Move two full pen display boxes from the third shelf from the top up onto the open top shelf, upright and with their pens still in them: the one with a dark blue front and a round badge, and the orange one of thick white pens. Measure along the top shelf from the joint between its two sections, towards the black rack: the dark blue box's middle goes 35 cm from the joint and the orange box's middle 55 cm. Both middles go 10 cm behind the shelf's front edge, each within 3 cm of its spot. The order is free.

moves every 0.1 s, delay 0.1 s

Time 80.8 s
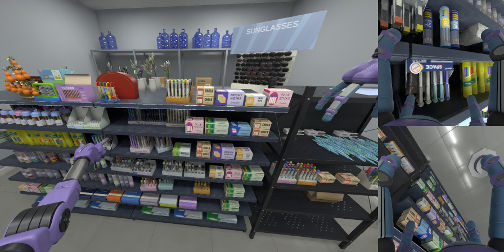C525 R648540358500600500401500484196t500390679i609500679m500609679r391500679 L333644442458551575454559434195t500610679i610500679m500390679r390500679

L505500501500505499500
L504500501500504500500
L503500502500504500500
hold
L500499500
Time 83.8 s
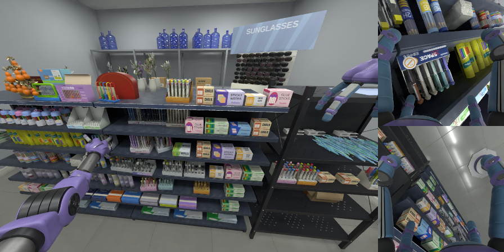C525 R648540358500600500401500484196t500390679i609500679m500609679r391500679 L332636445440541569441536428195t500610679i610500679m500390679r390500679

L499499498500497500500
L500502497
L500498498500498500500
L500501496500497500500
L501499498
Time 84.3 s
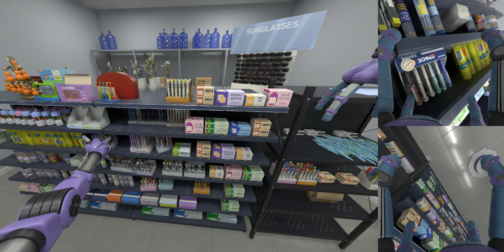C525 R648540358500600500401500484196t500390679i609500679m500609679r391500679 L332636444438541567444536425195t500610679i610500679m500390679r390500679

L501501497500498500500
L500500497500497500500
L500500497
L500500498500498500500
L500500497500497500500
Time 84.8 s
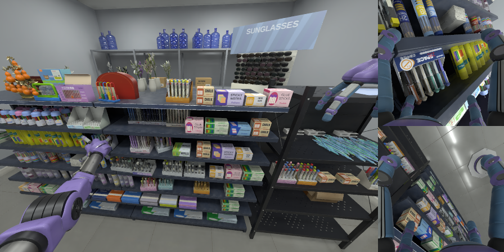C525 R648540358500600500401500484196t500390679i609500679m500609679r391500679 L332637442435541564447536423195t500610679i610500679m500390679r390500679

L500499498m500501500
L501500497500498500500
L500500497500497500500
L501500498500497500500m500501500
L501500498500498500500m499502501
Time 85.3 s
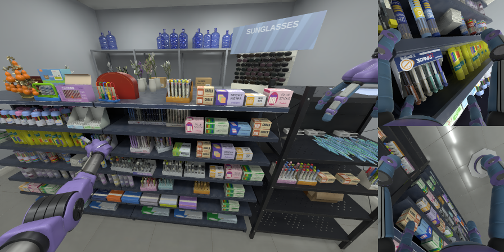C525 R648540358500600500401500484196t500390679i609500679m500609679r391500679 L332636441432541561451536421195t500610679i610500679m500389678r390500679

L500500497500498500500
L500500497500497500500
L501500498
L501500498500498500500
Lm500499500
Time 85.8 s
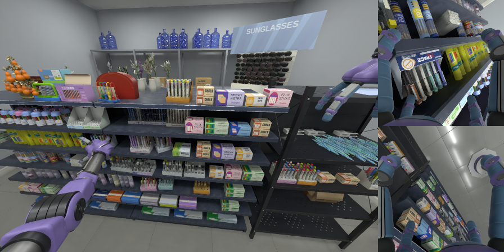C525 R648540358500600500401500484196t500390679i609500679m500609679r391500679 L332636440430541558454536419195t500610679i610500679m500391679r390500679

hold
hold
hold
hold
L500499501499501501500
L500499502499502502500
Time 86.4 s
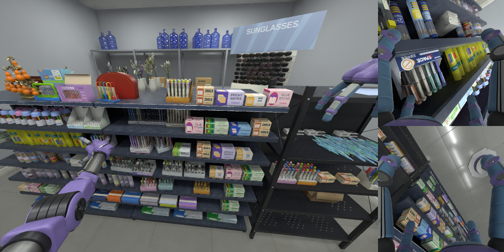C525 R648540358500600500401500484196t500390679i609500679m500609679r391500679 L332636439429541558455536419195t500610679i610500679m500390679r390500679

L500499502499503502500
L500499502499503501500
L500499502499502501500
L500498503499502502500
L499498503499502502500
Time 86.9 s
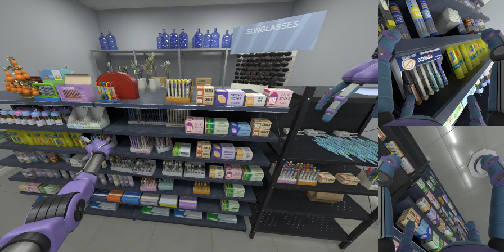C525 R648540358500600500401500484196t500390679i609500679m500609679r391500679 L332636440431540560450533420195t500610679i610500679m500390679r390500679

L497499502499502502500
L497498503500502501500
L498499503500502501500
L498499503499502502500
L498499502
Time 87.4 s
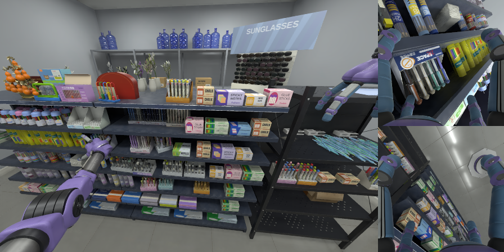C525 R648540358500600500401500484196t500390679i609500679m500609679r391500679 L331635442432538562446531422195t500610679i610500679m500390679r390500679

L497498500
L498500498500499500500
L498501496500498500500
L500500496500497500500
L500500496500497500500
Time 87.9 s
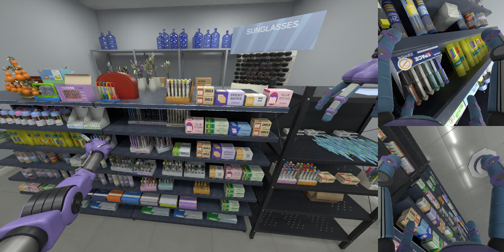C525 R648540358500600500401500484196t500390679i609500679m500609679r391500679 L330634442431538562446529421195t500610679i610500679m500390679r390500679

L501499497500497500500
L501500496500496500500
L501500496500496500500
L501499496500497500500
L501500496500497500500
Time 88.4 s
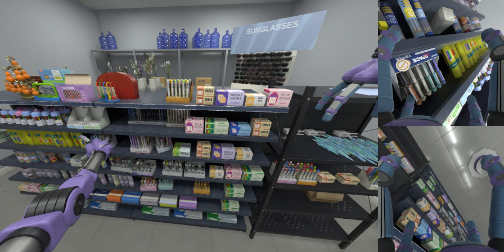C525 R648540358500600500401500484196t500390679i609500679m500609679r391500679 L330634439427538557451529418195t500610679i610500679m500390679r390500679

L501501496500496500500m500501500
L501500496500496500500
L501501496500497499500
L501501497500497499500
L502501497501497499500
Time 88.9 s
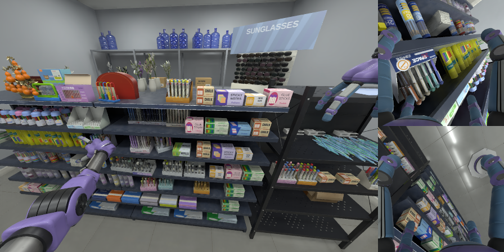C525 R648540358500600500401500484196t500390679i609500679m500609679r391500679 L331635437424538553456530415195t500610679i610500679m500390679r390500679

L502500497501497499500m501502500
L502502496500497499500
L502501497500497499500
L502501497501497499500
L501500497501496499500
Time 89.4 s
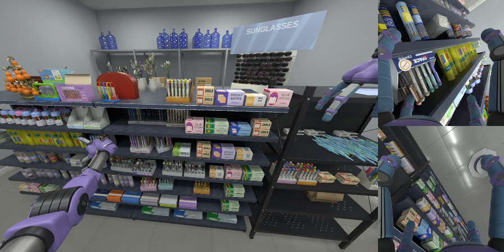C525 R648540358500600500401500484196t500390679i609500679m500609679r391500679 L332635436422539549461531413195t500610679i610500679m501390678r390500679

L502501497m499501501
L502500498500497499500
Lm499500500
hold
L500501499500500500500
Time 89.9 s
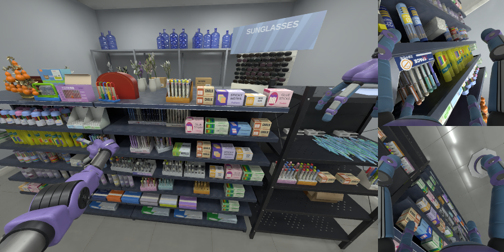C525 R648540358500600500401500484196t500390679i609500679m500609679r391500679 L332635434420540546466533412195t500610679i610500679m500390679r390500679

hold
Lm500500501
L500500500m500501501
L501502500501501499500m500501501
L502504499501502497500m500501500
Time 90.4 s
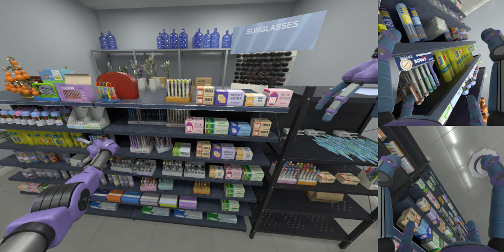C525 R648540358500600500401500484196t500390679i609500679m500609679r391500679 L332636434420540546466533412195t500610679i610500679m500390679r390500679

L503505498502503497500
L503504499502504497500
L502507497502504496500
L500508496503503496500
L498511494503503495500
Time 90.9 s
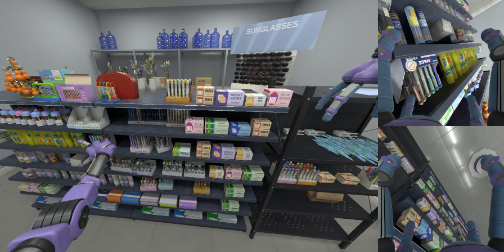C525 R648540358500600500401500484196t500390679i609500679m500609679r391500679 L334638434426543551464538415195t500610679i610500679m500391679r390500679

L496512494503504494500
L493514495503504494500
L492516497502504494500
L491518500502504493500
L489518502502504493500
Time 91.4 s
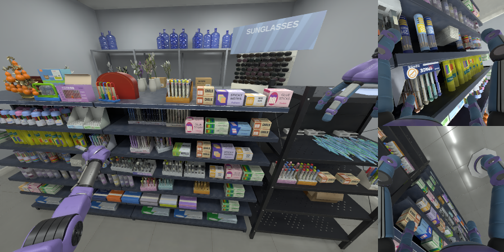C525 R648540358500600500401500484196t500390679i609500679m500609679r391500679 L332645431434548558463546419195t500610679i610500679m500391679r390500679

L489518504501504494500
L490516505501504495500
L493514505500504497500
L496511504
L498507502499501499500
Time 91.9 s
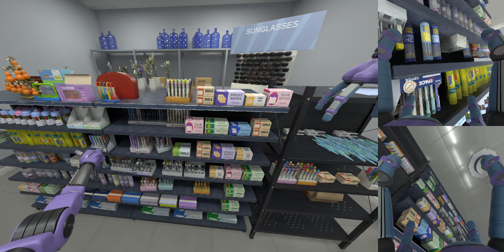C525 R648540358500600500401500484196t500390679i609500679m500609679r391500679 L327655433443552563462551423195t500610679i610500679m500391679r390500679

L500505501
L500503500
hold
hold
hold
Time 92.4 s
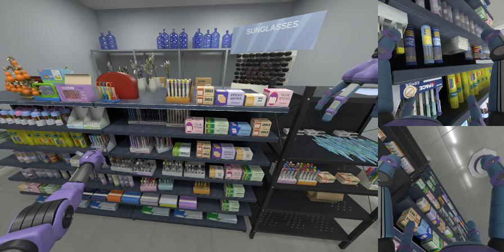C525 R648540358500600500401500484196t500390679i609500679m500609679r391500679 L326657434444553563462551423195t500610679i610500679m499390679r390500679

L502502501
L504502502500501500500
L507502502499502500500m502501501
L508503501499503500500
L511502501499504500500
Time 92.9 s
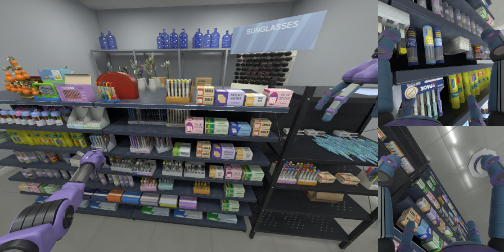C525 R648540358500600500401500484196t500390679i609500679m500609679r391500679 L328657435445553564461551423195t500610679i610500679m498390678r390500679

L513502500499505500500m504502501
L514501500499505500500m505502501
L514501500499505501500
L515502501499505501500
L514503501499505501500
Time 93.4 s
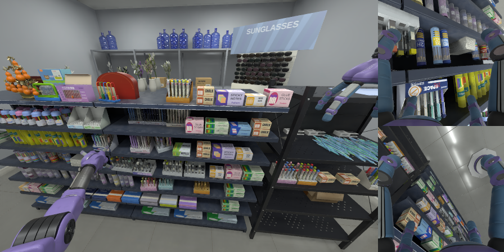C525 R648540358500600500401500484196t500390679i609500679m500609679r391500679 L334657435449554567457552426195t500610679i610500679m494393680r390500679

L509503500m509498499
L504503500m510499499
Lm509501500
hold
Lm508502500
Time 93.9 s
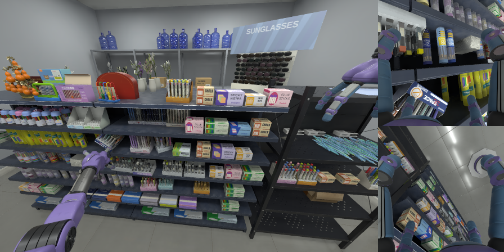C525 R648540358500600500401500484196t500390679i609500679m500609679r391500679 L337657435452553570454552428195t500610679i610500679m499389678r390500679

L500503501498500499500m508502500
L500504501499499497500
L500504500500499497500
L500504500499498497500m505503501
L499504501499498497500
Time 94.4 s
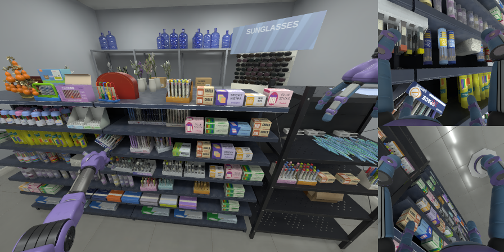C525 R648540358500600500401500484196t500390679i609500679m500609679r391500679 L337658435454554570458556429195t500610679i610500679m503388677r390500679

L499504501500498496500m503505502
L499504500500498496500m502505502
L499504500499498496500m501506503
L499504500499498496500m500506503
L498504500500498496500m500507503
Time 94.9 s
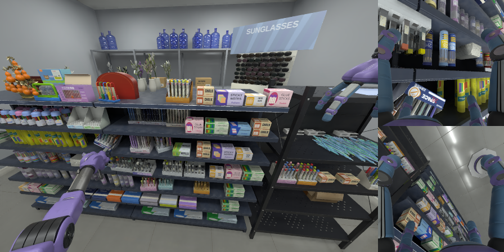C525 R648540358500600500401500484196t500390679i609500679m500609679r391500679 L337659436456556570465561429195t500610679i610500679m503388678r390500679

L498504500500498496500
L498504500500498496500m501507502
L498503501500498496500m501505502
L498503500500498497500
L498503500500498497500m500505502
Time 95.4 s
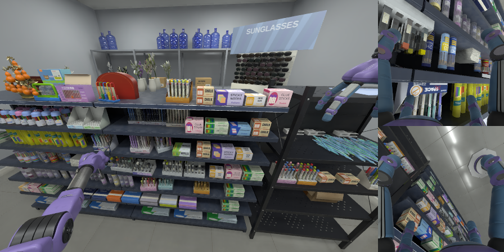C525 R648540358500600500401500484196t500390679i609500679m500609679r391500679 L336660436458558569472565429195t500610679i610500679m502390679r390500679

L498503500500498497500
L497502500500498497500
L498502500m499506502
L499502500499499499500
Lm499506502
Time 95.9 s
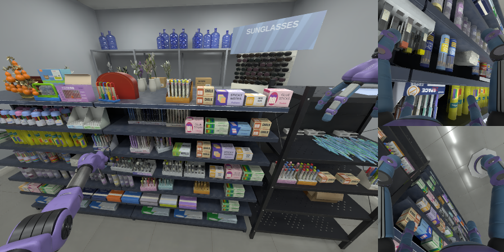C525 R648540358500600500401500484196t500390679i609500679m500609679r391500679 L336661436459559569477567429195t500610679i610500679m501390679r390500679

Lm499506502
Lm499506502
hold
hold
hold
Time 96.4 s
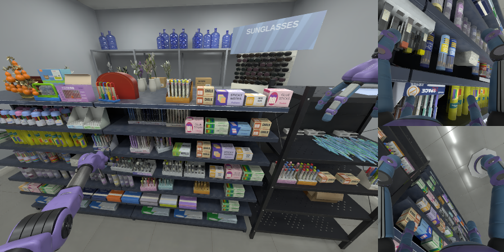C525 R648540358500600500401500484196t500390679i609500679m500609679r391500679 L336661436459559569477567429195t500610679i610500679m500390679r390500679

L498498499499500502500
L497495499498500504500
L497494499498499505500m500506502
L498495501498499505500
L497497501498499505500m501502501
